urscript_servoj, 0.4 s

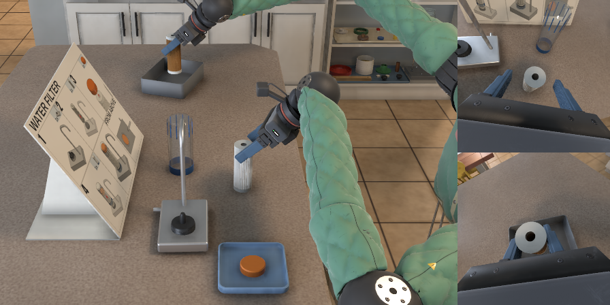R joints 125 67 -122 104 -119 63 65, 866 -542 124, 69 -26 -68, -35 -94 1, 41. L joints 89 41 -74 132 -122 87 69, 665 27 113, 65 -24 -72, -34 -94 0, 84. Torso joints 530. Camera 749 1159 781, -3 -86 -52, -100 3 1
servoj([2.1863, 1.1735, -2.1262, 1.8226, -2.0840, 1.0922, 1.1317]) # right
rq_move(160) # right
servoj([1.5470, 0.7096, -1.2910, 2.3078, -2.1323, 1.5114, 1.2094]) # left
rq_move(59) # left
set_torso([0.530])

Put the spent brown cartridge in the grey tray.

servoj([2.1483, 1.1765, -2.1627, 1.8240, -2.1467, 1.0368, 1.1904]) # right
rq_move(183) # right
servoj([1.5009, 0.6988, -1.3296, 2.2778, -2.2077, 1.4718, 1.2018]) # left
set_torso([0.529])
